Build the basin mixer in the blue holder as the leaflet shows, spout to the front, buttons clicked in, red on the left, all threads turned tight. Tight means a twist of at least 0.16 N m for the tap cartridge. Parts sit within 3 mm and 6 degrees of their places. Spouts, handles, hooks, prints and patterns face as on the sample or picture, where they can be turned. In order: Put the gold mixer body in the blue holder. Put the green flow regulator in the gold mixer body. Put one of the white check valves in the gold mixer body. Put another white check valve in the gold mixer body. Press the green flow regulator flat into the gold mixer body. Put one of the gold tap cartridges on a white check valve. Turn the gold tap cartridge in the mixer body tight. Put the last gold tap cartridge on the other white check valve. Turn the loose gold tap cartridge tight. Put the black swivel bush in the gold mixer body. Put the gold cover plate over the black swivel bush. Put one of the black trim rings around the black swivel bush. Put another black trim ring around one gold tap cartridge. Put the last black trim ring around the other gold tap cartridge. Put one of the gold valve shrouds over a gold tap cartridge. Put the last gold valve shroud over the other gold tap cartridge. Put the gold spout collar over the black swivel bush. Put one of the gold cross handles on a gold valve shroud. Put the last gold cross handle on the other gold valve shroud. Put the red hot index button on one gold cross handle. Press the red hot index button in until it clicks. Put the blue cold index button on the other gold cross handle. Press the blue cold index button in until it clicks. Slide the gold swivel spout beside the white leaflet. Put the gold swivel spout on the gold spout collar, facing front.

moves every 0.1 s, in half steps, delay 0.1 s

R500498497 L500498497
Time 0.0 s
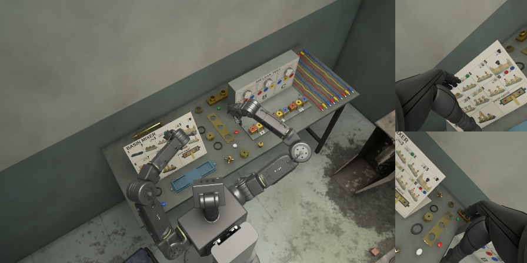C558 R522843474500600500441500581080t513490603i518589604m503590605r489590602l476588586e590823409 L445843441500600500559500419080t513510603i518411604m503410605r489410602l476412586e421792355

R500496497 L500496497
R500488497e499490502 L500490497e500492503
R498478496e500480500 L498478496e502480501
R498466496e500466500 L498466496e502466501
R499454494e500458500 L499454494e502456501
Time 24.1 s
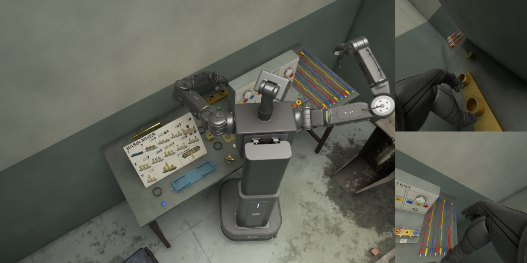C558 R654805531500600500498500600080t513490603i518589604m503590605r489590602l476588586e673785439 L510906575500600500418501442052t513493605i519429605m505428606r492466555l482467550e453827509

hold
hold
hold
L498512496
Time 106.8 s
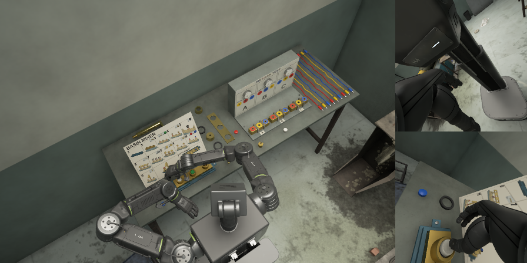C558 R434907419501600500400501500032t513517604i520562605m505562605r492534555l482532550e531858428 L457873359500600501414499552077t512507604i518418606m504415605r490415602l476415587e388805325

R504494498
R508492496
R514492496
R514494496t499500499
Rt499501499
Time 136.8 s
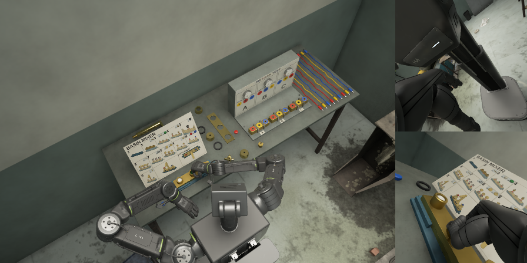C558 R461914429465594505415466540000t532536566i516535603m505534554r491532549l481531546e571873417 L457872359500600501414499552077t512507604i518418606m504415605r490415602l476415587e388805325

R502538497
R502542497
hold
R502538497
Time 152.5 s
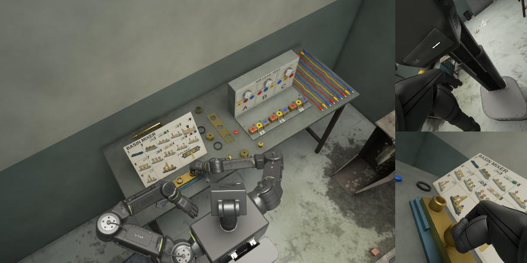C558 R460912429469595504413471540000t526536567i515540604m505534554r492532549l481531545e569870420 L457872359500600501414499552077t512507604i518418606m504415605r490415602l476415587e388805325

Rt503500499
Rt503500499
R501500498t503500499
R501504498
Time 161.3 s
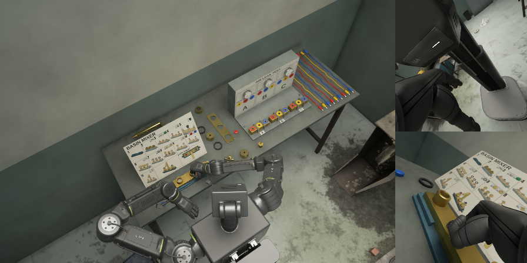C558 R460917429469595504413470540000t532537566i514540605m505534554r492532549l481531545e568872419 L457872359500600501414499552077t512507604i518418606m504415605r490415602l476415587e388805325

R505484497500500500500
R507468498502502504500
R507452495i500499500e512480510
R509446492503502505500
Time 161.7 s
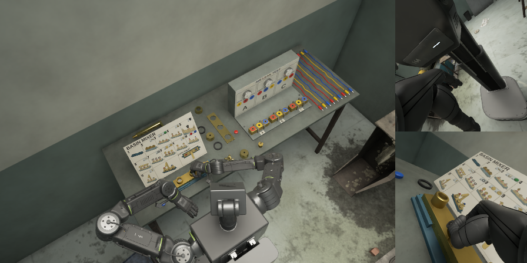C558 R461915429469595504413470540000t532537566i515540604m505534554r492532549l481531545e570872419 L456873360500600501414500552077t512507604i518418606m504415605r490415602l476415587e388805325

R507446495
R502450497
R500460500
R501470498
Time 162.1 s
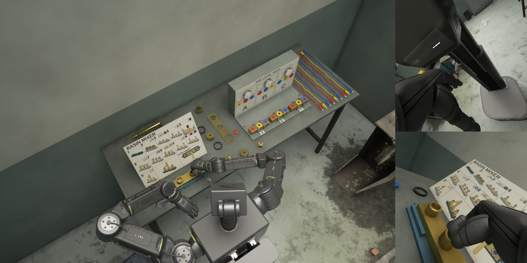C558 R462905428466594506415467540000t532537566i515539604m505534554r492532549l481531545e572868421 L457872359500600501414499552077t512507604i518418606m504415605r490415602l476415587e388805325

hold
hold
hold
hold
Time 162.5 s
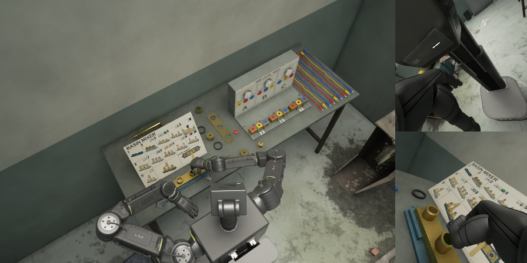C558 R462902428467594506414467540000t532537566i515539604m505534554r492532549l481531545e572867421 L457872359500600501414499552077t512507604i518418606m504415605r490415602l476415587e388805325

B499500500
B494500500
B486499500
B484499500
B490499500
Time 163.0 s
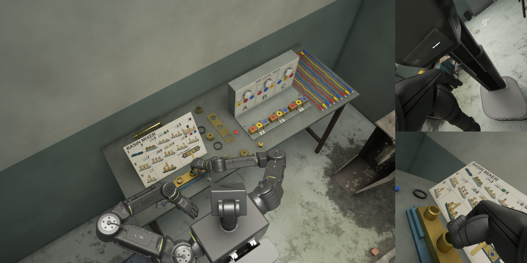C558 R463902427467594505414468540000t532537566i515539604m505534554r492532549l481531545e573867419 L458873358500600501414500552077t512507604i518418606m504415605r490415602l476415587e390805323

hold
hold
R494504508
hold
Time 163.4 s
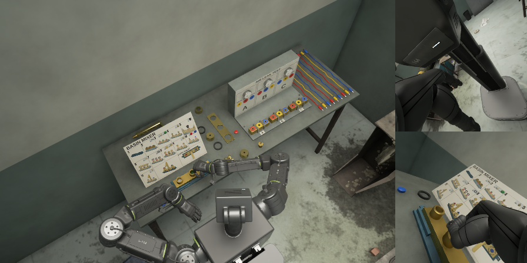C558 R465902424466594506415467540000t532537566i515539604m505534554r492532549l481531545e575867417 L460872355500600501414499552077t512507604i518418606m504415605r490415602l476415587e391805321

hold
hold
hold
hold
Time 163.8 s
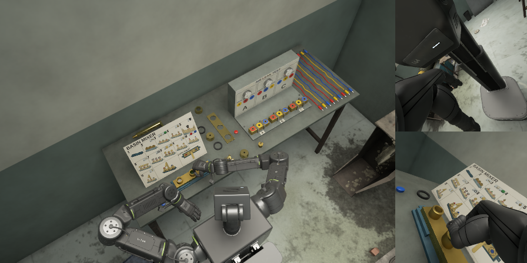C558 R465902424466594506415467540000t532537566i515539604m505534554r492532549l481531545e575867417 L460872355500600501414499552077t512507604i518418606m504415605r490415602l476415587e391805321

hold
Rt500500503i499504502m500499501
Rt501497517i500513503m500498512
Rt496482533i500535503m500511536r500500501l501500501
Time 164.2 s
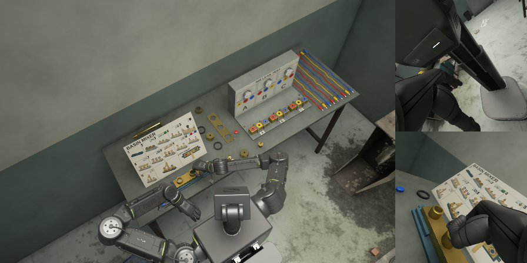C558 R465902424467594505414467540000t532537566i515540604m505534554r492532549l481531545e575867417 L460872355500600501414499552077t512507604i518418606m504415605r490415602l476415587e391805321

Rt489462535i504541501m500540548r500501504
Rt486458522i505533498m501549538l501501503
Rt487470507i503516498m501541517
Rt489485498i503509497m500521502
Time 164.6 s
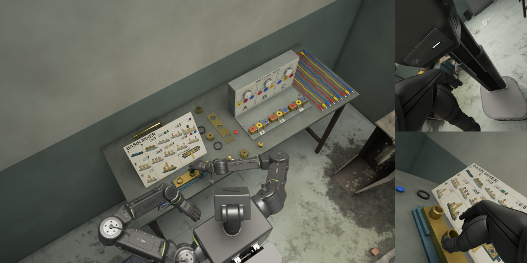C558 R465902424467594505414467540054t524505605i517580607m505563603r492532552l482531547e575867417 L460872355500600501414499552077t512507604i518418606m504415605r490415602l476415587e391805321

Rt492494498m500513499r500501501
Rt495497499l500500501
Rr500501501
Rr500500501
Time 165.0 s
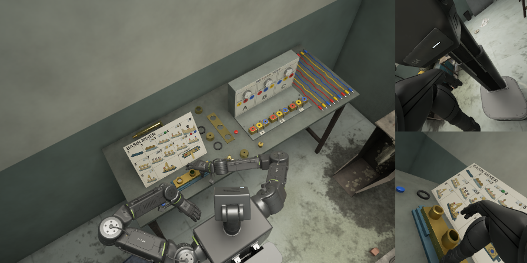C558 R465902424466594505414467540080t513490603i520589604m505588605r492533554l482532549e575867417 L460872355500600501414499552077t512507604i518418606m504415605r490415602l476415587e391805321

R507496501t500509501i500491501m500495500r500500501l500501501
R519488508t500511501i500485501m500489500
R541484520500500497500t500512501i500486501m500487500
R569486535499500494500t500505500i500494500m500489500
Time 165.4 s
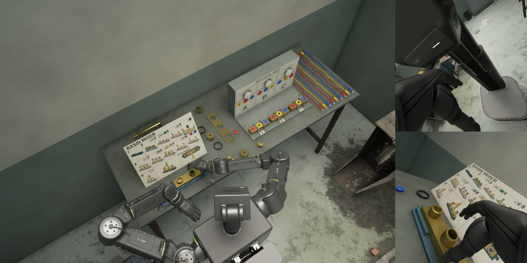C558 R466901425467594505414467540069t513498604i520578605m505582605r492533555l482533550e576866417 L460872355500600501414499552077t512507604i518418606m504415605r490415602l476415587e391805321

R595490548499500492500t500505500i500497500m500495500
R610494557498500490500i500498500m500499500
R615496561499498489500t500509500i500495500m500498500r500501499l501500499
R617500562497498488500t500502500i500499500m500499500r500501500l501500500
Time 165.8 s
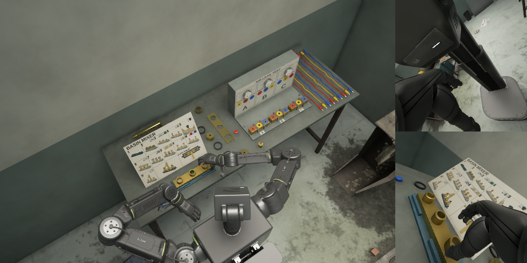C558 R482899433471596505413472540057t513504604i520573605m505575605r492533555l482533550e588856417 L460872355500600501414499552077t512507604i518418606m504415605r490415602l476415587e391805321

R618500561498500486500i500501500m500498500r500500501
R618500561498500486500r500500501
R616498560498500486500
R615498561498500486500
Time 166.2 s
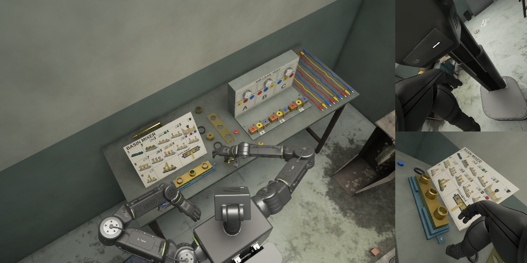C558 R503900444479598504411479540054t513506605i520573605m505573605r492534556l482533550e600843412 L460872355500600501414499552077t512507604i518418606m504415605r490415602l476415587e391805321

R615498561498500486500
R616500560497498485500
R616500560497498485500
R616500560498498486500
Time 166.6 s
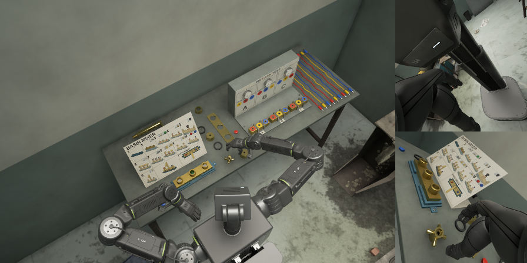C558 R523900455487599502409487540054t513506604i520573605m505573605r492534556l482533550e607836407 L460872355500600501414499552077t512507604i518418606m504415605r490415602l476415587e391805321

R615500561498498486500
R618500561497498488500
R615504561499500489500
R612508559499500489500
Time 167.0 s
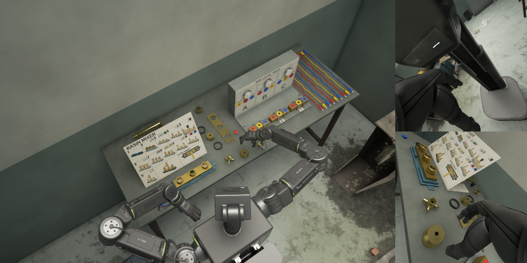C558 R541900465494600501408494539054t513506604i520573605m505573605r492534556l482533550e610833404 L460872355500600501414499552077t512507604i518418606m504415605r490415602l476415587e391805321

R598518550500500490500
R571530533
R539534518501500496500
R516524505
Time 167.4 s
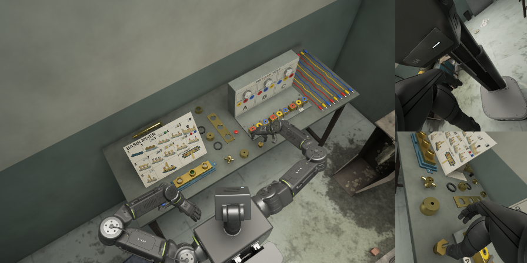C558 R559904475499600500408499539054t513506604i520573605m505573605r492534556l482533550e610833404 L460872355500600501414499552077t512507604i518418606m504415605r490415602l476415587e391805321

hold
hold
hold
hold
hold
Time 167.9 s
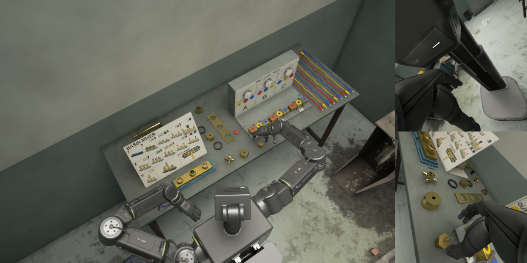C558 R561906475500600500408500539054t513506604i520573605m505573605r492534556l482533550e609835405 L460872355500600501414499552077t512507604i518418606m504415605r490415602l476415587e391805321

R498498496
hold
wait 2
R504510495500498500500t500502500i500498500m500498500
R507522495t500505500i500494500m500495500
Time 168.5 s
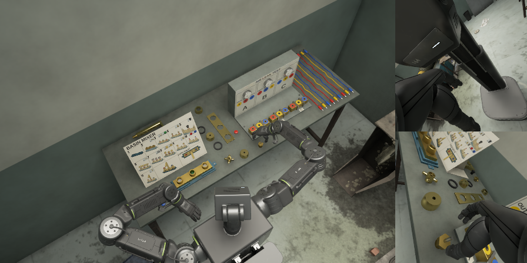C558 R560906475500600500408500539054t513506604i520573605m505573605r492534556l482533550e609835405 L460872355500600501414499552077t512507604i518418606m504415605r490415602l476415587e391805321

R509540495501498498500
R507548495501498498500t500505500i500495500m500495500
R504550495t500504500i500495500m500495500
R501544496t500504500i500495500m500495500
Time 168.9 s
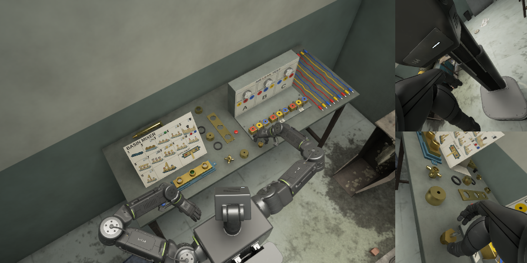C558 R562913475500600500407500538043t513511605i520567605m505567605r492534556l482533550e608837406 L460872355500600501414499552077t512507604i518418606m504415605r490415602l476415587e391805321

R500532497t500504500i500495500m500495500
R498520499t500504500i500495500m500495500
Rt500504500i500495500m500495500e493502509
R500502497t500504500i500495500m500495500
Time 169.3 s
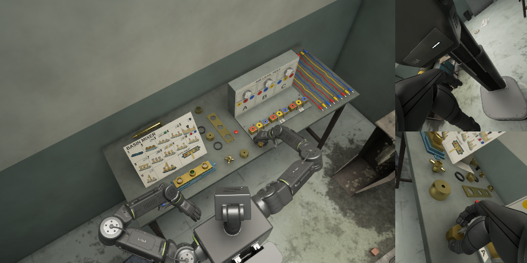C558 R562919475500600500407500538032t513516605i520561605m505561605r492534556l482533550e607840407 L460872355500600501414499552077t512507604i518418606m504415605r490415602l476415587e391805321

Rt500504500i500495500m500495500
Rt500504500i500495500m500495500
Rt500505500i500495500m500495500
Rt500505499i500498499m500498499
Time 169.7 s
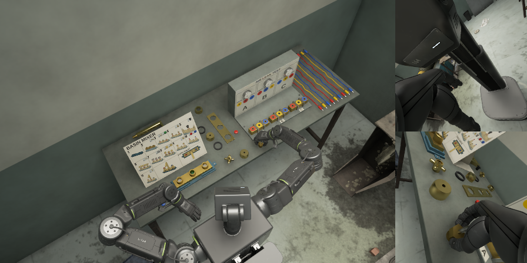C558 R562919475500600500407500538024t513518605i520555606m505555606r492534556l482533550e606839408 L460872355500600501414499552077t512507604i518418606m504415605r490415602l476415587e391805321

Rt501517495i499493498m500494497r500500498l500500498
Rt503528490i498489496m500489495
Rt503529489i498486495m500487494r500500497
R497494498t503529489i498484495m500485494l500500498
R493480497t502525491i498486495m499487494r500500498
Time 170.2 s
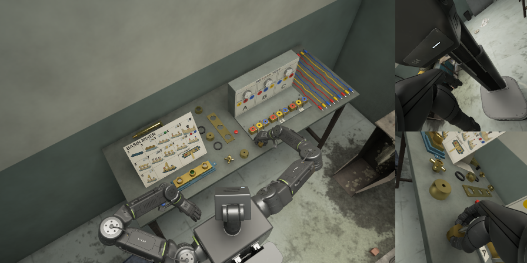C558 R562919475500600500407500538021t513521604i520555605m505555605r492534554l482533548e606839408 L460872355500600501414499552077t512507604i518418606m504415605r490415602l476415587e391805321

R482464493500498500500t501520494i498489497m499489496r500500498l501500498
R454454487500492500500r500500498l501501498
R422452479500484500500r500500498
R393456473500478500500t502523492i497489496m500488495r500500498l500500498
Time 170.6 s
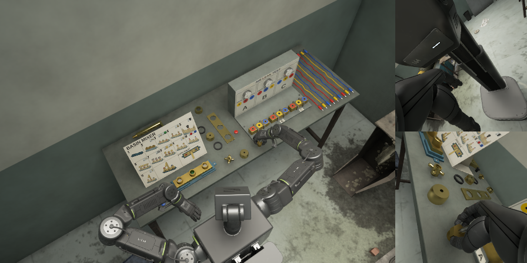C558 R560916474500600500407500537020t513521604i521554605m505555605r492534551l482533546e607838407 L460872355500600501414499552077t512507604i518418606m504415605r490415602l476415587e391805321

R380460471500474500500t502526491i497487496m500487495r500500498l500500498
R376466470500470500500t503529489i497486495m500485494
R376468470500468500500r500501498
R374470468500466500500t503528489l500501499
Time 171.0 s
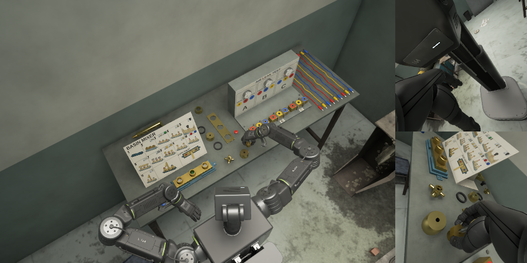C558 R543909470501600500403500525020t513522604i520554605m505555605r492534549l482534544e604839410 L460872355500600501414499552077t512507604i518418606m504415605r490415602l476415587e391805321

R374470468500466500500e438518545
R374470466500464500500e434514544
R375472464500464500500t502528489r499501500
R377474458500462500500
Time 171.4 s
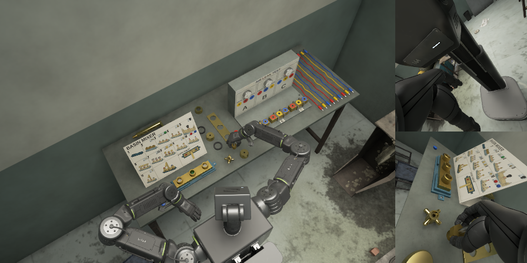C558 R519904465501600500400501502020t514522604i520554605m505555605r492534547l482535543e594842418 L460872355500600501414499552077t512507604i518418606m504415605r490415602l476415587e391805321

R379478452500462500500
R382480446500462503500
R384484440500462503500
R386488434500462503500e411510528
